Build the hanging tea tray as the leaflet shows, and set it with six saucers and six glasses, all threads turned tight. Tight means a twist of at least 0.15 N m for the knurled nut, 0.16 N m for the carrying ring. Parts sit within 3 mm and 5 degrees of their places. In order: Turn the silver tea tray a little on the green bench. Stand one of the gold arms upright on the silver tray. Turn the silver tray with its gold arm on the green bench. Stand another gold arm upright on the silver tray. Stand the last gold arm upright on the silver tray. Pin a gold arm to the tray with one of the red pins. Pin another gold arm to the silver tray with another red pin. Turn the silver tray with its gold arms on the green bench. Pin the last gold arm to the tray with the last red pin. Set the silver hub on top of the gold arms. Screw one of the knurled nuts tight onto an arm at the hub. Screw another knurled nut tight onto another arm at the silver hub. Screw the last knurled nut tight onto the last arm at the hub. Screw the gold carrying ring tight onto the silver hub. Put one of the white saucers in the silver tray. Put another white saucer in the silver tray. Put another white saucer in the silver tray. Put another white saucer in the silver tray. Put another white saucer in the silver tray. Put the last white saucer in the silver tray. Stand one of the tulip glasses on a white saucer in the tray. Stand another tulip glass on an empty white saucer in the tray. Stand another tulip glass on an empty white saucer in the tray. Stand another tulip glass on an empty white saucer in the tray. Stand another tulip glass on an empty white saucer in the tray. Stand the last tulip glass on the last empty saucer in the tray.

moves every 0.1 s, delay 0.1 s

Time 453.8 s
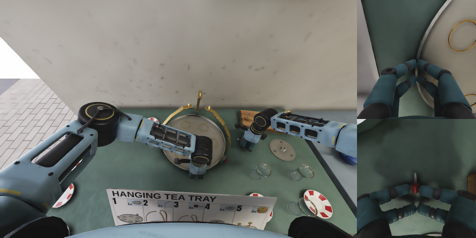C552 R591662329500600500546500589010t519484607i519510602m481507601r481493601e616565270 L521655291500600500502500600000t519507630i519494631m481494630r481508631e449573295 E500552

R499499498500500500500
R500499498
R500495499t500498501
R500489499t500498501r500498501
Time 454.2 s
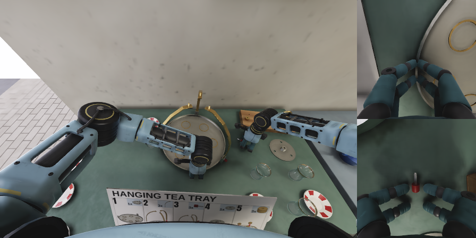C552 R591662329500600501546499589021t519481608i519519609m481519608r481481608e617565270 L521655291500600500502500600000t519507630i519494631m481494630r481508631e449573295 E500552

R499480499
R499473499e506487494
R499472499
R499476499
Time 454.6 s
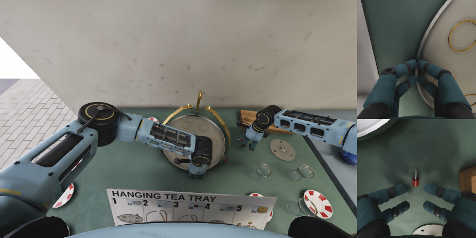C552 R591656329500600501546499589024t519479609i519520609m481520609r481480609e618563268 L521655291500600500502500600000t519507630i519494631m481494630r481508631e449573295 E500552

R499484499t500501500
hold
hold
hold
